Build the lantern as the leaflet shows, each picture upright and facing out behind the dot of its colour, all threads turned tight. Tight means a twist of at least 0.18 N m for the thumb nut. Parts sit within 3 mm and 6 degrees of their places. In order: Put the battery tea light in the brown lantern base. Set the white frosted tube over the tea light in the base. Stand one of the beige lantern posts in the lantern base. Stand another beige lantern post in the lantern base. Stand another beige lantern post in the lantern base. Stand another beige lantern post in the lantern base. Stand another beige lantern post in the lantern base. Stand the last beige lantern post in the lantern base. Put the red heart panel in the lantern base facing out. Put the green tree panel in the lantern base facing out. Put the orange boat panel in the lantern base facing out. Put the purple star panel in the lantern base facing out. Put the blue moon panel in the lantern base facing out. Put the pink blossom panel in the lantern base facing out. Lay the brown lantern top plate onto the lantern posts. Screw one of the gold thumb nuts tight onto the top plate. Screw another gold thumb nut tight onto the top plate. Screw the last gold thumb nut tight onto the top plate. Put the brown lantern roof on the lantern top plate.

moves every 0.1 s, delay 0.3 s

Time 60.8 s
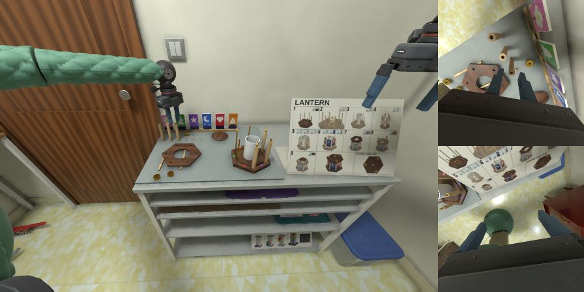C535 R609533338500600500599500483110e688518249 L446580415500600500561500579032e351510332

hold
hold
L500499499
hold
L500499499
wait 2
L500503499
L500508499
L500513499
L500516499
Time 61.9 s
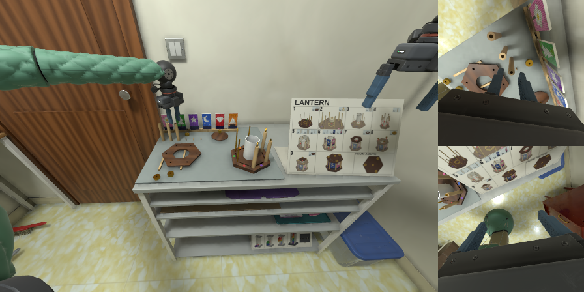C535 R609533338500600500599500483110e688518249 L447581415500600500561500579032e351510332

L500514500
L499509499e505502506
L499503499
hold
L500499499
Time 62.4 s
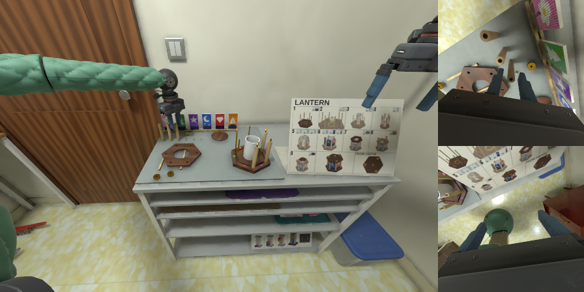C535 R609533338500600500599500483110e689518248 L447588415500600500561500579032e351513333

hold
L499499499500500500478
hold
hold
hold
L500497499
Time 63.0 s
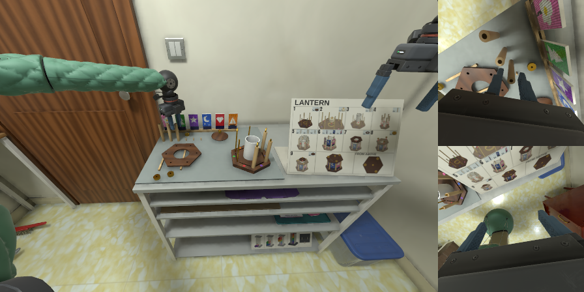C535 R609533338500600500599500483110e689518249 L447588415500600500561500579014e351513333

L500490499500500500496
L501483499500500500505
L507478497
L517476495e514488507
L534476491e524483514
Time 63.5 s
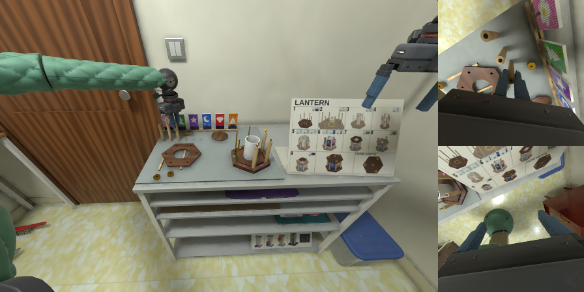C535 R609533338500600500599500483110e689518249 L447584414500600500561500579014e351512333

L549478488e532483520
L556480486e537482522
L557480485e540481521
L556479485e541482520
L555479486e542484520
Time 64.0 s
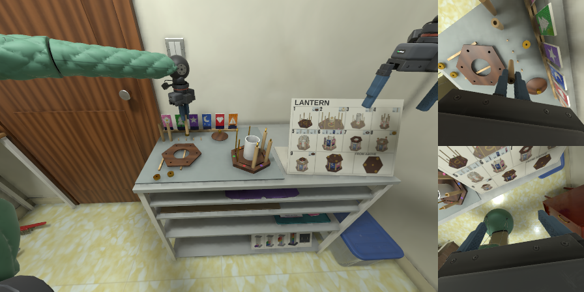C535 R609533338500600500599500483110e688518249 L467573410499600500561500579014e363502339

L556479486e545485519
L556479486e546485517
L556479486500500499500e547486516
L556478486e548486515
L552481486e547489513
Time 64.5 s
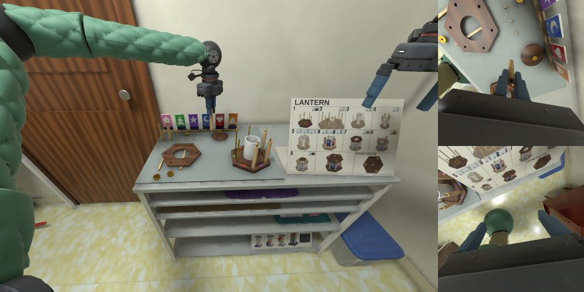C535 R609533338500600500599500483110e688518249 L498562402499600500561501579014e385491347

L547482487e545490510
L541484488e540493509
L534486491e534496508
L524494493e527500507
L516499495e520503506
